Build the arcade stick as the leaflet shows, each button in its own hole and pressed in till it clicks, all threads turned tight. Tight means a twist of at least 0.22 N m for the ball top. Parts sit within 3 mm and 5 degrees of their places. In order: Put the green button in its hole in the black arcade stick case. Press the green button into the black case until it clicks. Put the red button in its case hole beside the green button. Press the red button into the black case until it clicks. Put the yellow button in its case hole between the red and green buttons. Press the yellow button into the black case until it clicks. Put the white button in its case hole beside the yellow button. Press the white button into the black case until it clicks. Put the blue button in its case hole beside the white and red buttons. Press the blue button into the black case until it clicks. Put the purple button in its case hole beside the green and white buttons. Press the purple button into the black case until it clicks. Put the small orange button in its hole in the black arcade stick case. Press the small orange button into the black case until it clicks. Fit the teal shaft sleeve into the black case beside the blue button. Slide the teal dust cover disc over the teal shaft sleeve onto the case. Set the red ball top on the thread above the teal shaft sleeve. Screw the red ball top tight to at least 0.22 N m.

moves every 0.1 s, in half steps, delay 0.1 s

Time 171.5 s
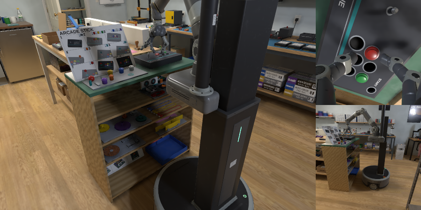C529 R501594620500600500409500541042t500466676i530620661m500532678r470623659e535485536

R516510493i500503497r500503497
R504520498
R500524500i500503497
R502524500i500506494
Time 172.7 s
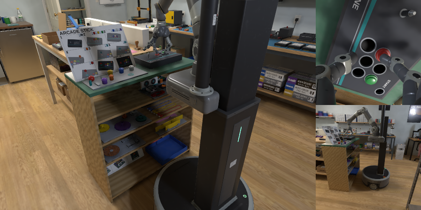C529 R505595616499600500409499542044t500466676i530621660m500534679r470622659e538482533

R447474413500472498500m500498499
R435484416498466498500i500501499
R427490423498464500500
R424492429498464500500m500499499
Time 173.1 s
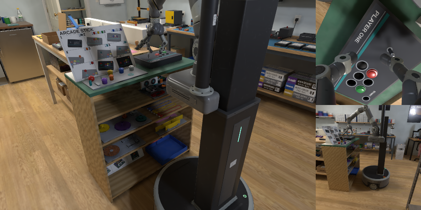C529 R494589598500600501403500523043t500466676i530625657m500533679r470622659e537475521

R426494435498462500500
R428498441498462500500
R427500443500464500500
R427502443500464500500
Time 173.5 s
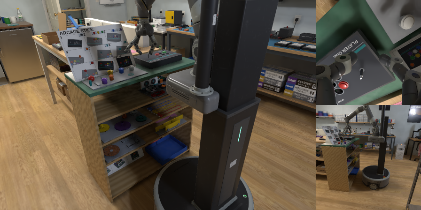C529 R478587584500600500400500494042t500466676i530625657m500532678r470622659e534473517

R427504445500464500500
R425504447500464500500
R423506447498462500500
R419508445498464502500
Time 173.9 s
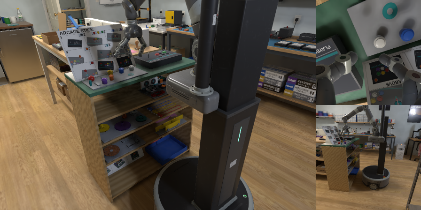C529 R461588572501600501406501466042t500466676i530625657m500532678r470622659e529474516

R417514443500464502500
R414516440500464502500
R416520441500468500500
R421524447500472500500
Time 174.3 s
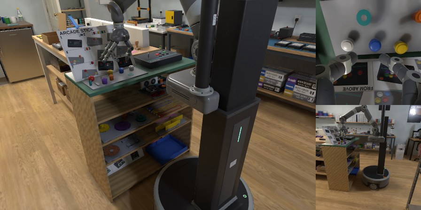C529 R443591559500600500419500441042t500466676i530625657m500532678r470622659e520478517

R437526454500480502500
R454524465500490502500
R473516478
R491508491
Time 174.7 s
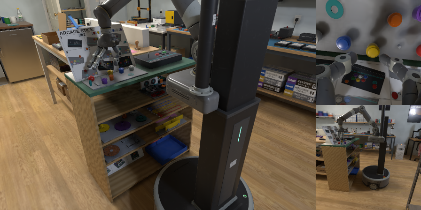C529 R428596549501600500429500429042t500466676i530625657m500532678r470622659e511484518

hold
hold
hold
R500518500
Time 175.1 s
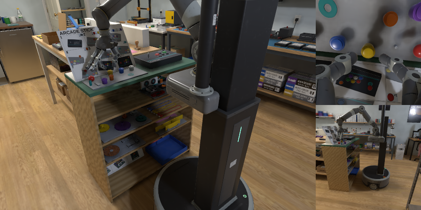C529 R427597548500600500429500429042t500466676i530625657m500532678r470622659e510484518

R500534502
R500536502
R500528500
R500514498
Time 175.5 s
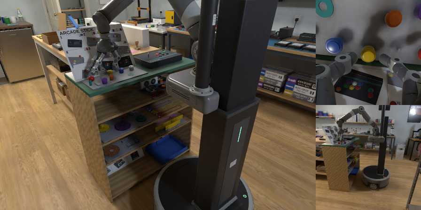C529 R427603548500600500429500429042t500466676i530625657m500532678r470622659e508486520

hold
hold
Rt500504500m500496500r500503497
Rt500505500m500495500
Rt500505500m500495500
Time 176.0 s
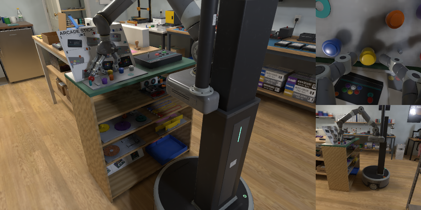C529 R427605548500600500429500429041t500467676i530625657m500531678r470622659e508487520

Rt500505500m500495500r500503497
Rt500507498i500498502m500490497r500502498
Rt500502500i500499500m500498500r500503497
Rt500505498i500498502m500492497r500502498
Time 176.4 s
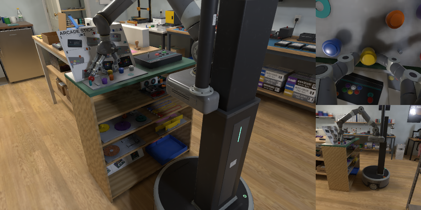C529 R427605548500600500429500429030t500472676i530625657m500526678r470621660e508487520

Rt500511497i500495504m500483495r500499501
R502496502t500514495i500493505m500478492r500495504
R504480504t500513496i500491507m500481493r500493506
R509460509i500492506m500482494r500492506
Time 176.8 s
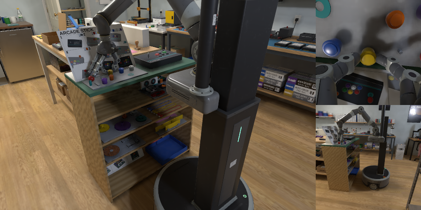C529 R427604548500600500429500429028t500473675i530619662m500524677r470618663e508487520

R525444522500504500500t500511497i500492505m500484495r500493505
R542436537500510500500i500492505m500485495
R557436552500516500500t500510497i500492505r500499501
R568444558500520500500t500509498i500492505m500486496
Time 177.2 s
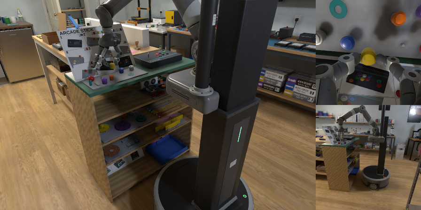C529 R432593553500600500427500432028t500473675i530608669m500524678r470607671e514482518

R574454563500522500500i500492505m500487496r500501499
R578464567500522498500t500508498i500494503m500488496
R580472567498524498500
R578478569498526498500t500507498m500490497r500497502
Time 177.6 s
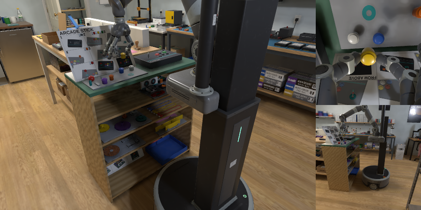C529 R448583566499600501417500445028t500473676i530600675m500524678r470607671e525476516

R580482571500528498500t500506498i500498501m500491497r500496502
R580488571500528500500i500497501
R580494573500528500500
R579496575500528498500r500496502
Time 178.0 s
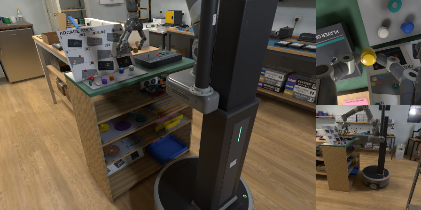C529 R466579582500600500407500463028t500473676i530597676m500525678r470604673e532474517

R577502577500526498500i500499500r500495502
R575506579500526498500
R571512581502526500500m500490497r500496502
R567518580502524500500r500496502
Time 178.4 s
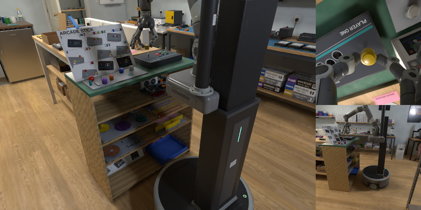C529 R484579599500600499401500483028t500473676i530594676m500525678r470599675e536476523

R565522582500522500500
R557528586500522500500
R545534583502518498500
R531536574502514498500
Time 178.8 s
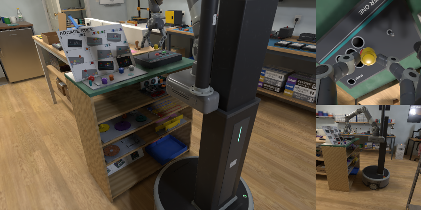C529 R498584617500600499400500501028t500473676i530594676m500525678r470595676e537482533

R518530557502508500500
R509524541
R503512520502500500500
hold
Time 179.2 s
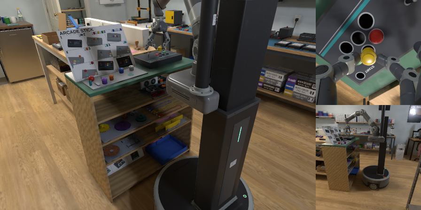C529 R503590630500600499400500508028t500473676i530594676m500525678r470595676e537491543

hold
hold
R500514500
R500526500
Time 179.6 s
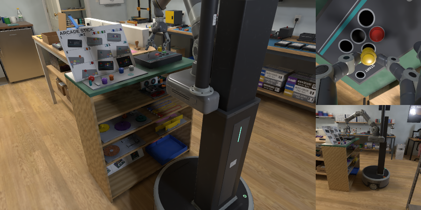C529 R503591631500600500400500508028t500473676i530594676m500525678r470595676e537491544

R500526500
R500518500
R500512500
R500510498
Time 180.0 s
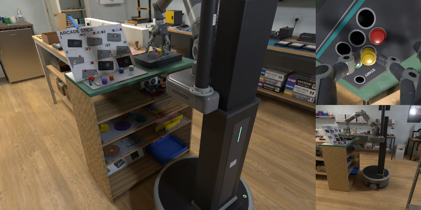C529 R503596631500600500400500508028t500473676i530594676m500525678r470595676e536493545

hold
hold
hold
Rt500503499m500495499
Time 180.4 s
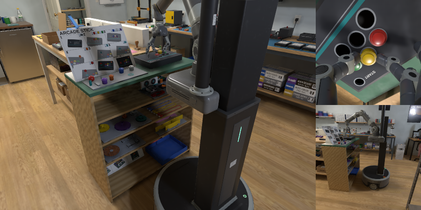C529 R503597631500600500400500508028t500473676i530594676m500525678r470595676e536493545

Rt500499500m500499500
Rt500498500m500502500
Rt500497500m500503500
Rt500496500m500504500
Rt500495500i500509496m500505500r500508496
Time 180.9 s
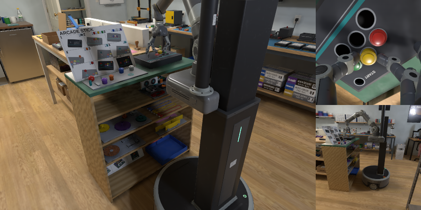C529 R503597631500600500400500508033t500471676i530594676m500527678r470595676e536493545

Ri500519490r500517491
Ri500520489r500523486
Ri500517488r500519487
Ri500513490
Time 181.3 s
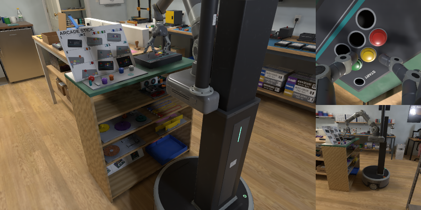C529 R503597631500600500400500508042t500467676i530610668m500532678r470610669e536493545

R504494500i500509492r500508493
R512482499i500506495
R526478498i500503497
R540486497r500502498
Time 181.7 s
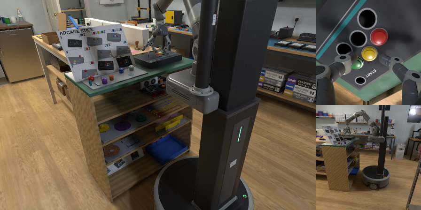C529 R504596631500600500400500508042t500466676i530622659m500532678r470623659e537492544

R538500498
R518512497
R502520498i500501500
R498524500
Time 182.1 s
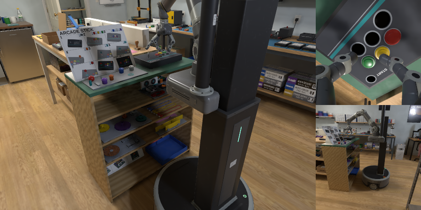C529 R511595630500600500400500508042t500466676i530624657m500532678r470624657e540490543

R502524500m500502501
R504522500
Rm500504503
hold
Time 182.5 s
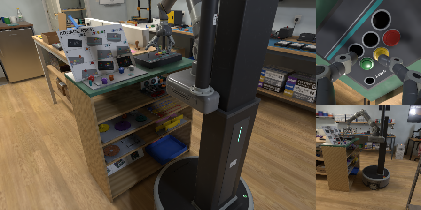C529 R510596630499600501400499508040t500466676i530625657m500530676r470624657e540490544

Rm500505504
R500502496
R491474485498498496500m500505504
R470452464498490498500m500505503
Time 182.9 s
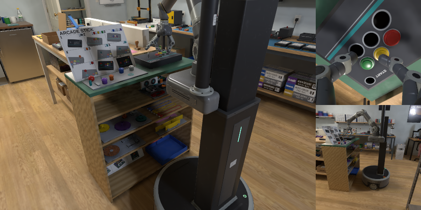C529 R510596630499600501400499508041t500466676i530625657m500531678r470624657e541490543

R450444441500476498500m500500499
R440458430500468498500m500498499
R438474430500464498500m500497498
R442484432500464498500
